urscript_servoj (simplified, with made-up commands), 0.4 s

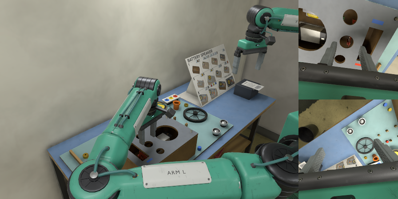R joints 123 24 -93 97 -59 96 -105, 498 -43 353, 0 0 -100, 0 100 0, 110. L joints 106 81 -96 120 97 -97 67, 447 419 166, 0 0 -100, -45 90 0, 50. Torso joints 546. Base. Camera -155 646 716, 80 -31 -51, -36 -93 0
right: servoj([2.1490, 0.4125, -1.6181, 1.7000, -1.0213, 1.6832, -1.8348])
right: rq_move(0)
left: servoj([1.8425, 1.4056, -1.6712, 2.1018, 1.6961, -1.6917, 1.1638])
left: rq_move(140)
set_torso([0.546])
set_base([0.000, 0.000, 0.0000])

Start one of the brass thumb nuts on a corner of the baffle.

right: servoj([2.1505, 0.4129, -1.6176, 1.7027, -1.0202, 1.6838, -1.8324])
left: servoj([1.8440, 1.4070, -1.6695, 2.1047, 1.6979, -1.6926, 1.1657])
set_base([0.038, 0.032, 0.1973])
